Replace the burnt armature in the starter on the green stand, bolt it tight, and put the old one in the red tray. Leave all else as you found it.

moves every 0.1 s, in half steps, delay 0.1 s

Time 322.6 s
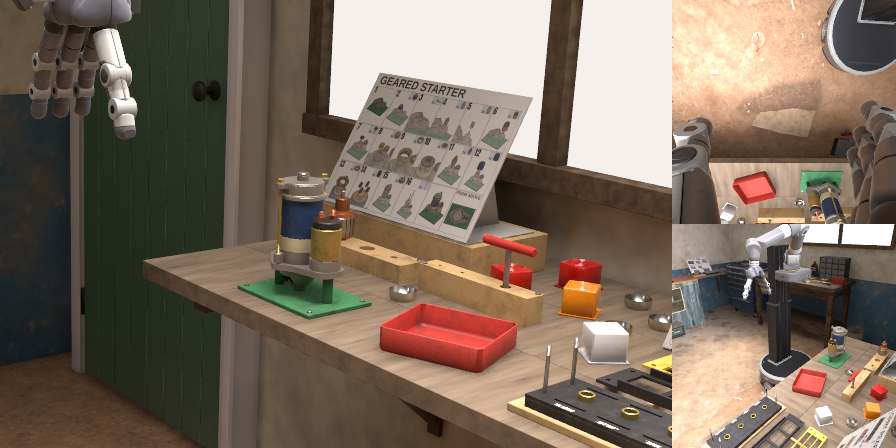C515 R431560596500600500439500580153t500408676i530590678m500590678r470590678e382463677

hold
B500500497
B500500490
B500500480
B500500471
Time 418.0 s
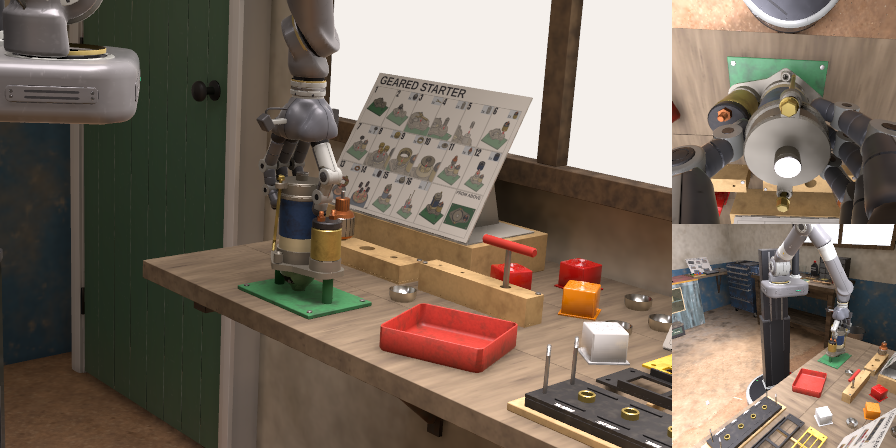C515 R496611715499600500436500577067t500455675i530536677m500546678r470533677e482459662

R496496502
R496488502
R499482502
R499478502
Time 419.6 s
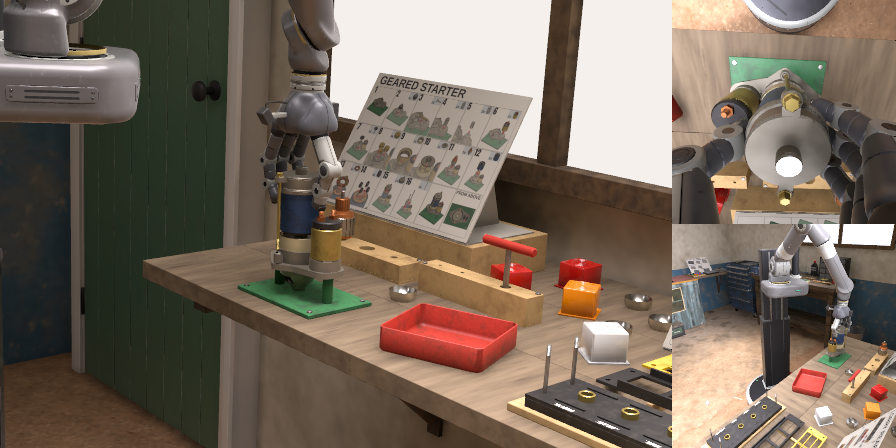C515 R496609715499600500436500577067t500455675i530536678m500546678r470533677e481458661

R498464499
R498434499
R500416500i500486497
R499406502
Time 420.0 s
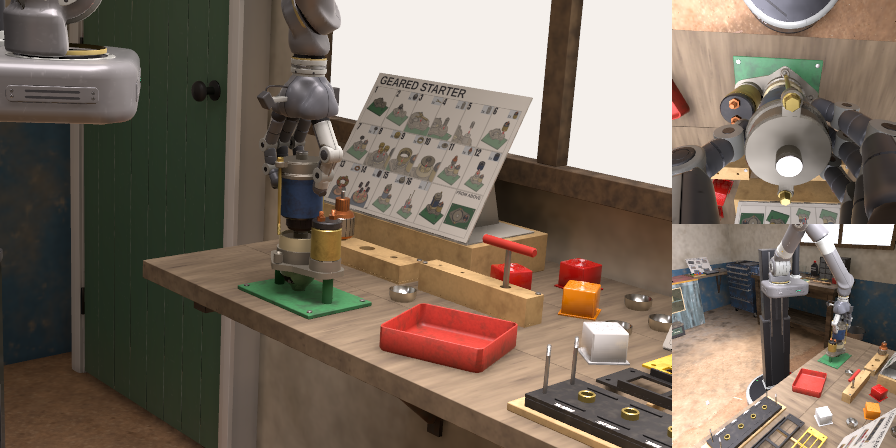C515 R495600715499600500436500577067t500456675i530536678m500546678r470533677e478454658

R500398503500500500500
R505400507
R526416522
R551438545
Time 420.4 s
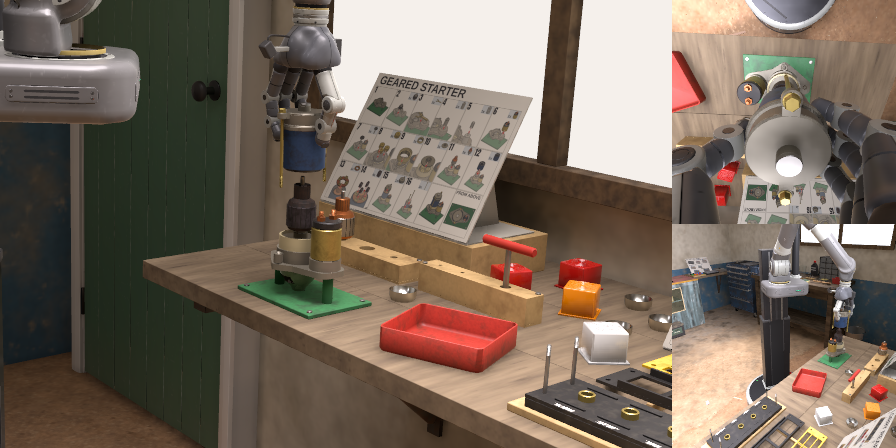C515 R498577717500600500436500577067t500456675i530536678m500546678r470533677e467443650

R570466563500502503500
R576488571500502503500
R574506570500500503500
R571516567
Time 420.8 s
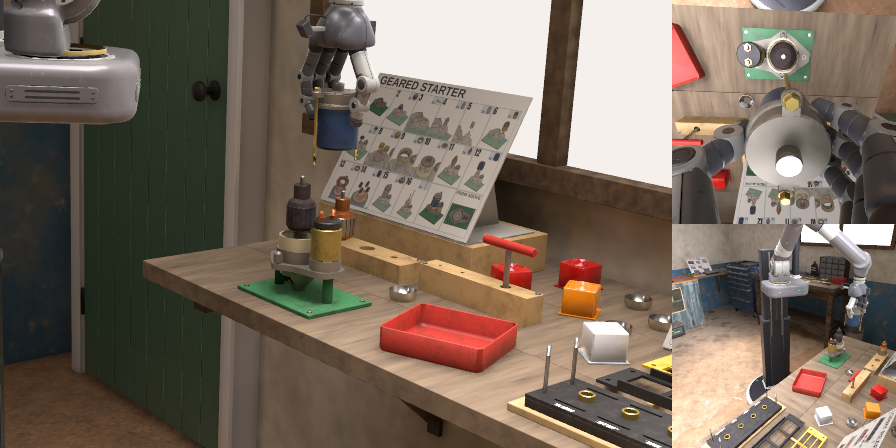C515 R512574730498600500437499577067t500456675i530536678m500546678r470533677e474449655

R568534562
R562550560
R556562555
R551568551
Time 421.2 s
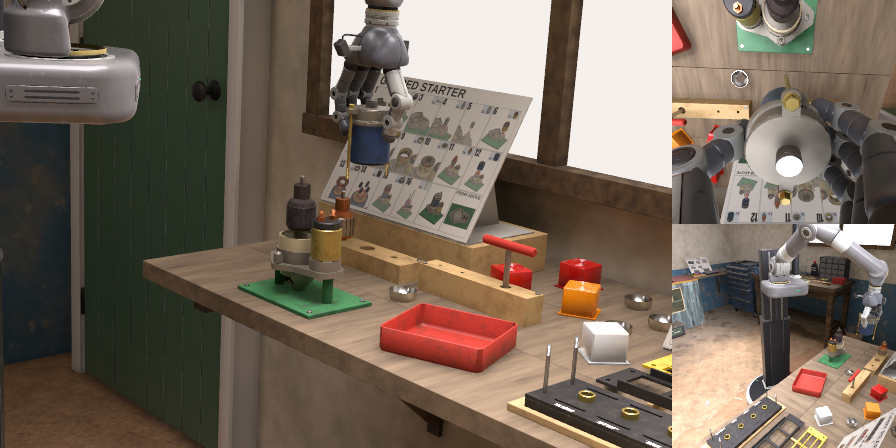C515 R528586745497600499436498577067t500456675i530536678m500546678r470533677e487469669

R545574546501500498500e534588544
R539580541e529590540
R531588528e520582535
R520592517e515574526
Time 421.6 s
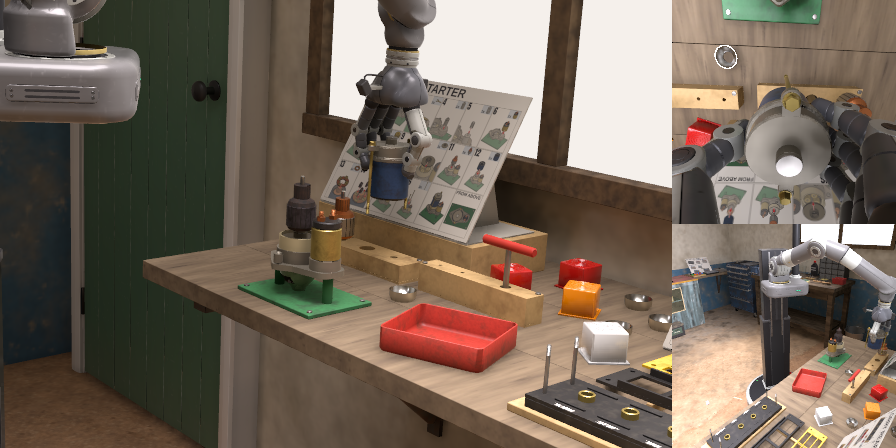C515 R536603753496600499436498577067t500456675i530536678m500546678r470533677e492485677

R509592508e512566520
R503584503e510558513
R500562500e505540509
R500540497
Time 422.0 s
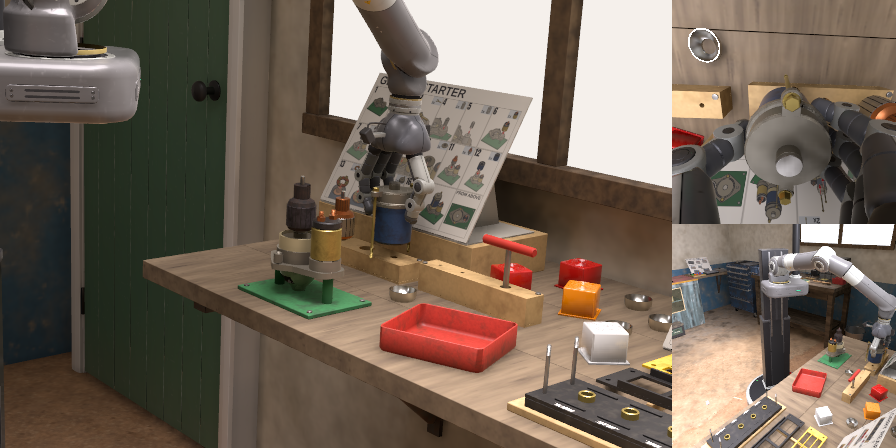C515 R538625755496600499437498577067t500456675i530536678m500546678r470533677e495504683

R501520498
R498518499t500521495i500489497m500481497r500494499
R500508500t500507499i500496499m500494499r500498499
Rt500499500i500501500m500501500r500501500
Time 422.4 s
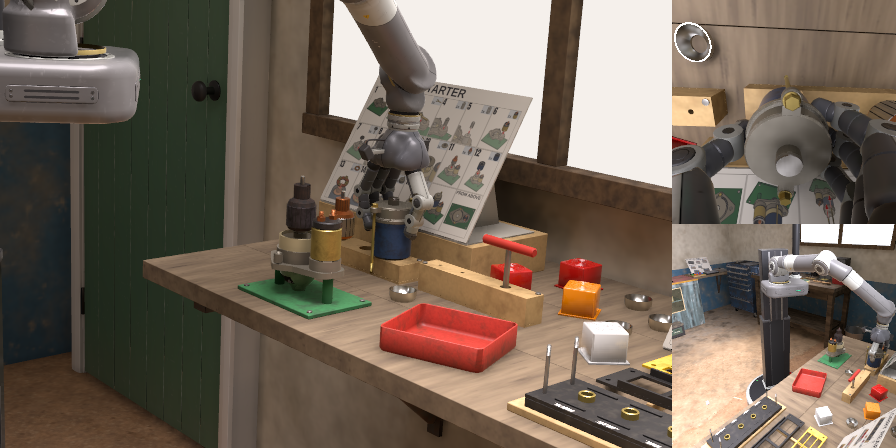C515 R538629754498600500436498577068t500455675i530536678m500546678r470533677e495506684

R498506499t500498500i500502500m500502500r500502500
Rt500497500i500503500m500503500r500504500
Rt500496500i500504500m500504500r500505500
Rt500488500i500517500m500512500r500521501
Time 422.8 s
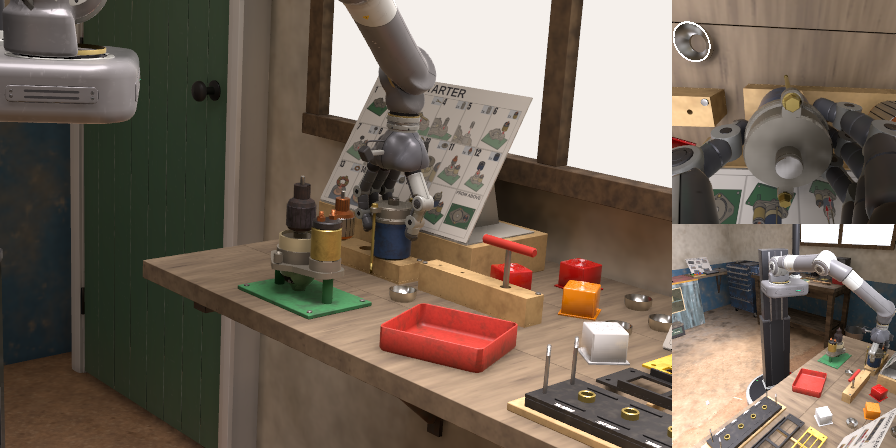C515 R538629754497600500436498577074t500452675i530540678m500549678r470536677e495507684

Ri500515500m500509500r500518501
Rt500493500m500504500r500514501
Rt500498500i500504500m500498499
hold
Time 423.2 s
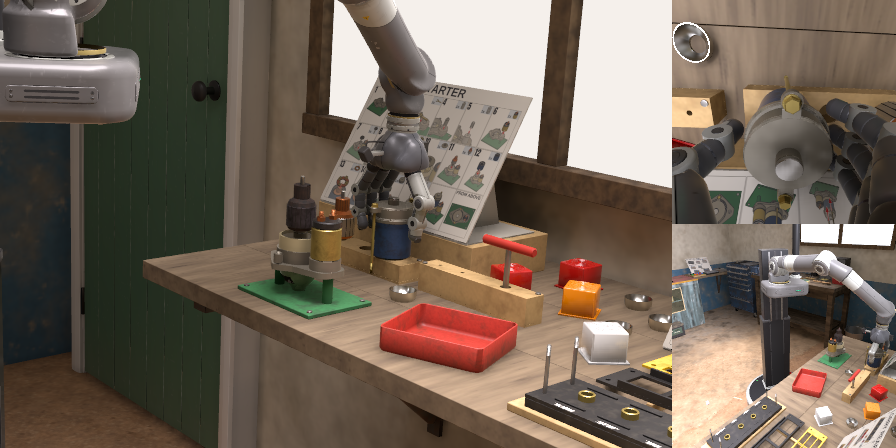C515 R538629754497600500436498577090t500443676i530554678m500556678r470554678e496507684

Rm500498500
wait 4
R499498502
hold
hold
hold
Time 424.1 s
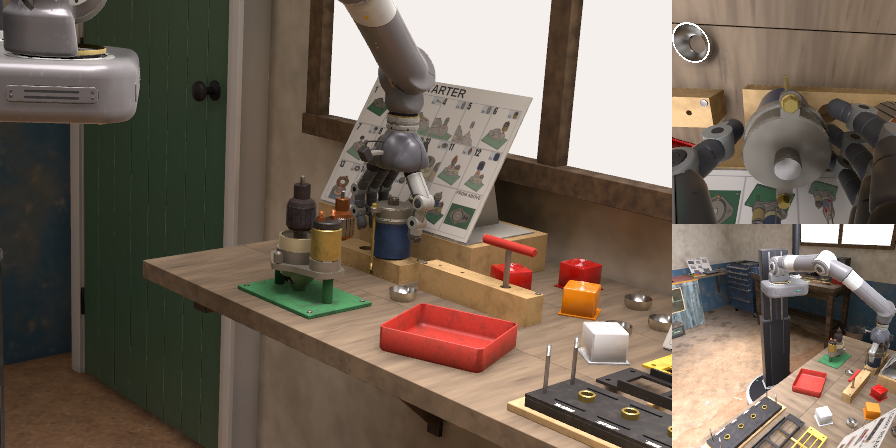C515 R538629755497600500436498577089t500443676i530554678m500555678r470554678e495507684

R499468502500500497500
R497436503499500494500
R497410500
R494404495500506500500t500505500i500496500m500496500r500496500
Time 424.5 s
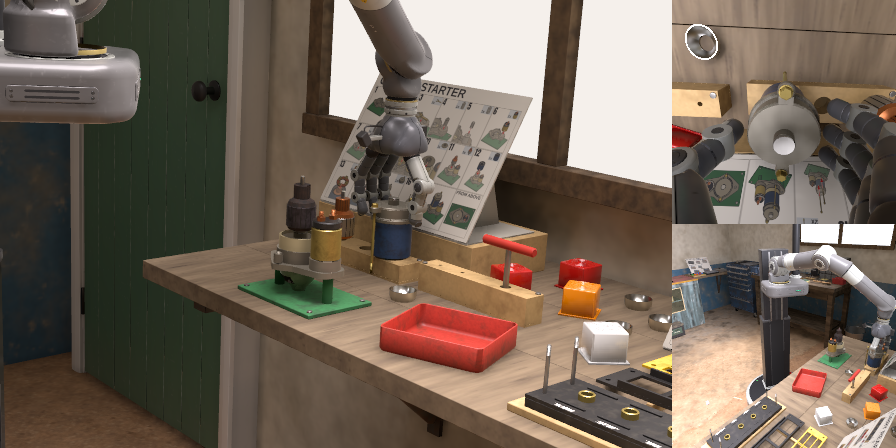C515 R537617755500600500436500577089t500443676i530554678m500555678r470554678e494496683

R481410479500528500500i500495500m500495500r500495500
R461426459499552502500t500505500i500495500m500495500r500495500
R444446445499570502500t500505500i500495500m500495500r500495500e456398481
R436462436499582502500t500505500i500495500m500495500r500495500e441396492
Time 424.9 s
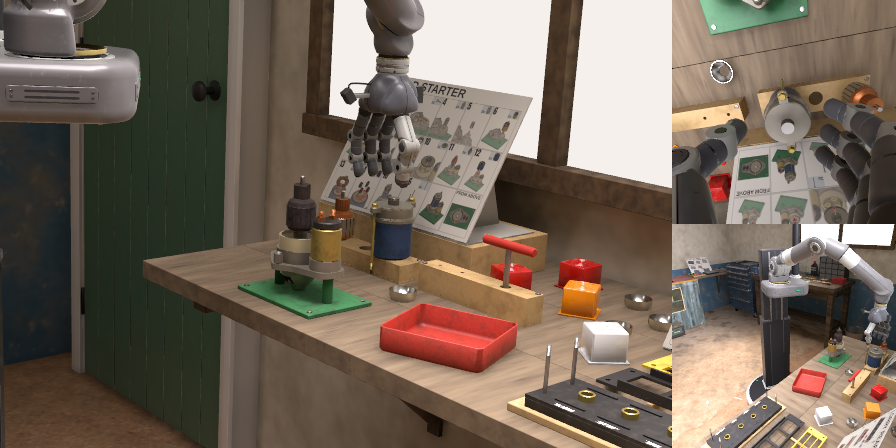C515 R529601747501600500467500595079t500448676i530549678m500550678r470549678e488476677

R434468432499588502500t500506500i500497500m500497500r500497500e441406487
R434468429500590503500t500502500i500498500m500498500r500498500
R431470427500588503500t500507500i500496500m500496500r500496500
R428474430499584502500t500501500i500499500m500499500r500499500
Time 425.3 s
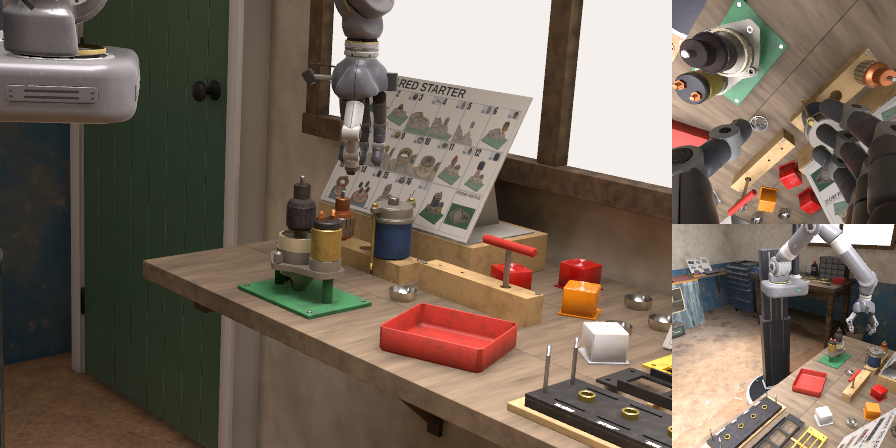C515 R516595734500600501527499596072t500452676i530546678m500547678r470546678e477460674

R426484433499574502500
R426498433499560502500t500498500
R437526442499542502500
R451552456499526502500
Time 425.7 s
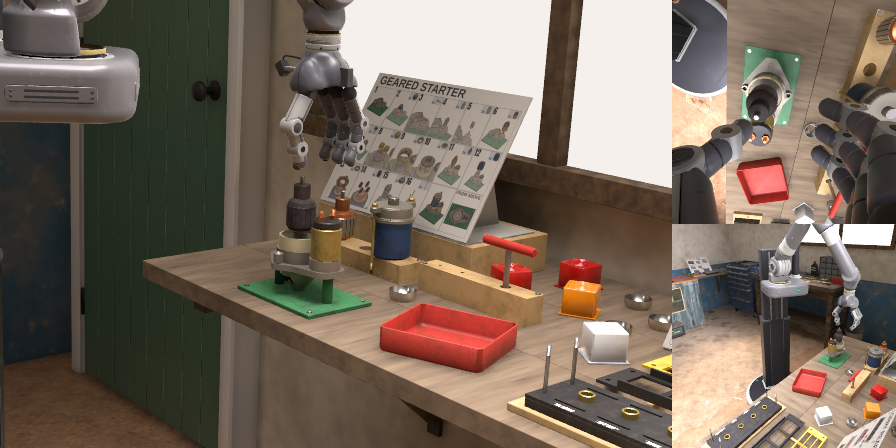C515 R499594718501600501573499568069t500453676i530545678m500545678r470545678e463446670

R472576477497512503500
R491586492
R500572500
R500548500t500503500i500497500m500497500r500497500
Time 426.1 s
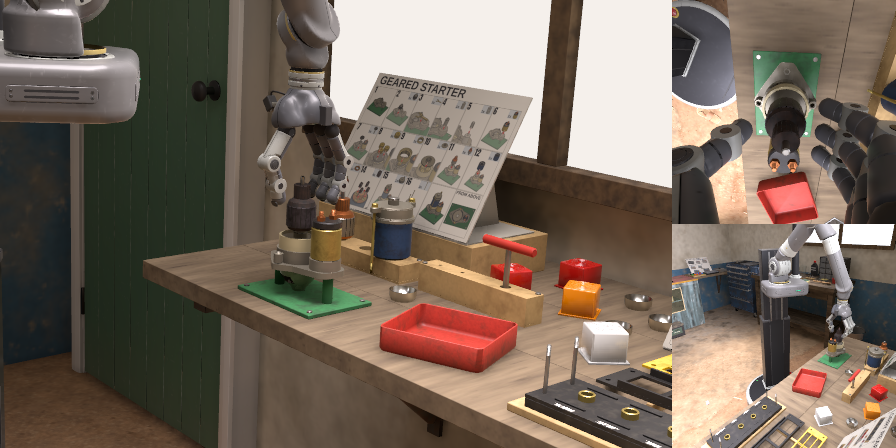C515 R495610715499600499577501564070t500453676i530545678m500545678r470545678e467452676

R498522499t500512500i500488500m500488500r500488500
R500506500
R500500500t500512500i500488500m500488500r500488500
Rt500512500i500488500m500488500r500488500
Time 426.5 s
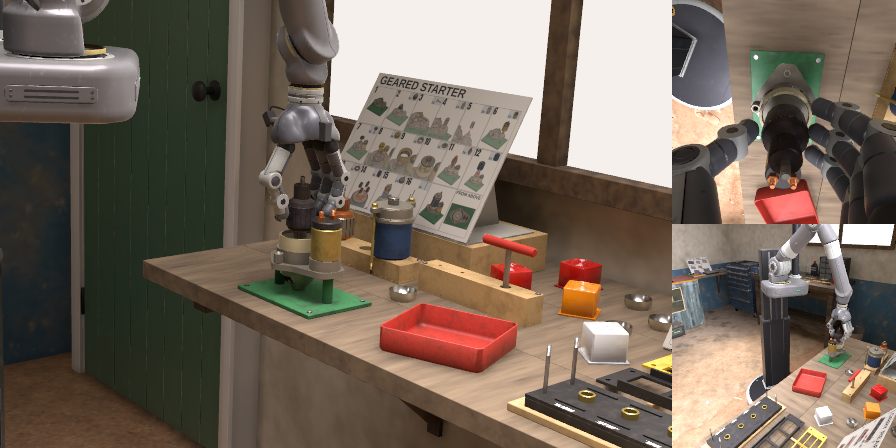C515 R495614715500600500577501564050t500463676i530534678m500536678r470534678e470456679

Rt500512500i500488500m500501500r500488500
Rt500499500i500488500m500501499r500488500
Rt500501499m500496499
Rt500509497i500499499m500488498r500498499
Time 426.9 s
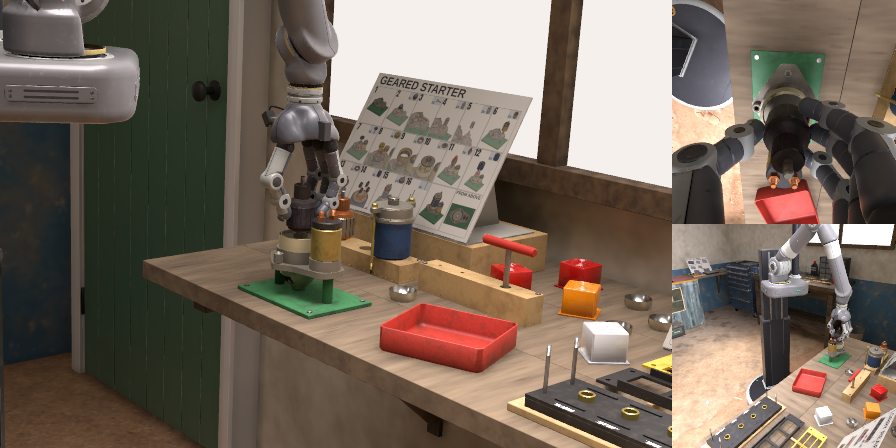C515 R495614715500600500577501564049t500465676i530521678m500537679r470521678e470456679

Rt500521493i500496497m500484497r500496497
Rt500523493i500496497r500496497
Ri500495498m500483497r500495498
Rm500481496r500494498
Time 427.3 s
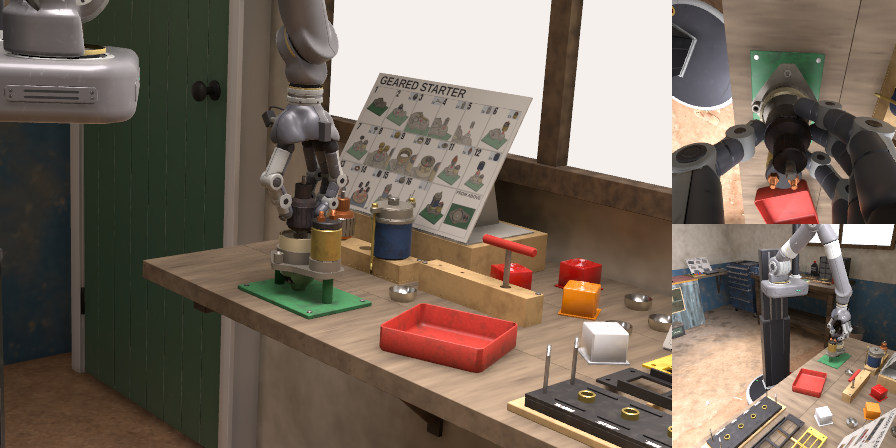C515 R495614715500600500577501564045t500469675i530519676m500537679r470521677e470456679

Rt500520494m500480495r500493498
Rm500479495
R501498498t500521493i500496499
R500490497m500478495
R498480499t500523492i500495498m500477494r500491497
R498464499t500525490i500493497m500476493r500490496
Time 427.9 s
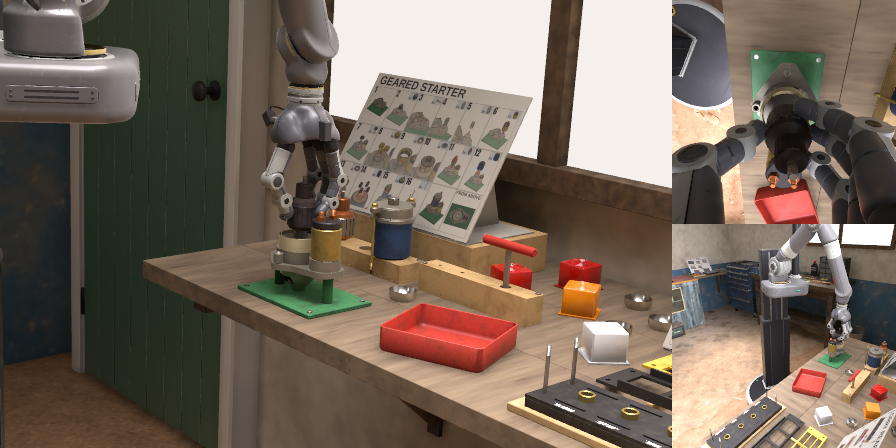C515 R495614714500600499577501564045t500470675i530518676m500538679r470521677e470456679

R498448499t500526490m500475493
R498426499
R501408498i500494498
R516408484505506504500
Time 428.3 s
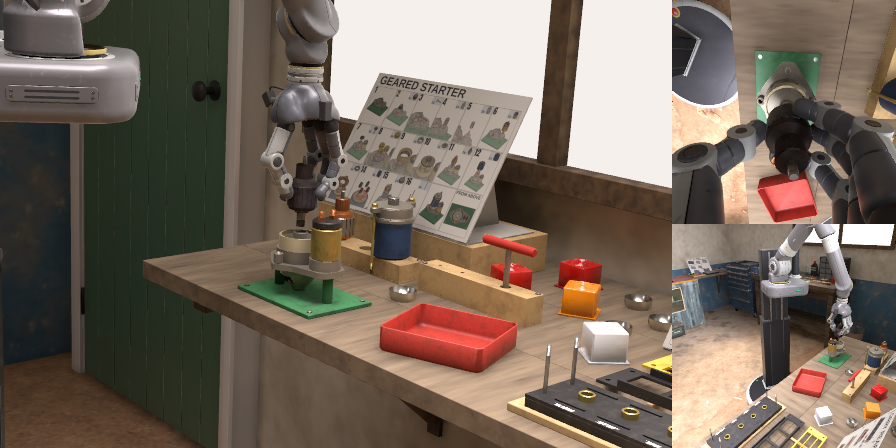C515 R495600714500600500577500564045t500470675i530517675m500538679r470521677e462446671

R533420467509514508500
R556450445515522513500e508482431
R573482428521528515500e527500439
R580500423524530515500e538512443
